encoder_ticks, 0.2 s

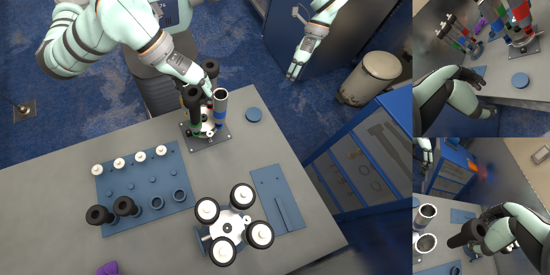R joints 113 34 -41 65 116 -112 47, 594 2 1176, 0 -1 -100, 70 71 -1, 36, tips 13 17 104, 20 66 105, 6 64 105. L joints 70 103 -49 104 140 -69 -7, 502 358 1002, 0 0 -100, -71 71 0, 43, tips 13 -11 104, 20 -67 105, 5 -67 105. Torso joints 169. Base. Camera 878 -62 1578, -40 13 -91, 35 94 -2
3328,2431,1585,2790,3367,779,2581,36,13,17,104,20,66,105,6,64,105,2841,3216,1492,3233,3636,1268,1965,43,13,-11,104,20,-67,105,5,-67,105,169,0,0,2048

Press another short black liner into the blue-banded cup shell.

3388,2384,1576,2755,3389,769,2608,21,15,39,97,19,54,103,5,52,101,2841,3216,1492,3233,3636,1269,1965,44,13,-11,104,20,-67,105,5,-67,105,169,0,0,2048
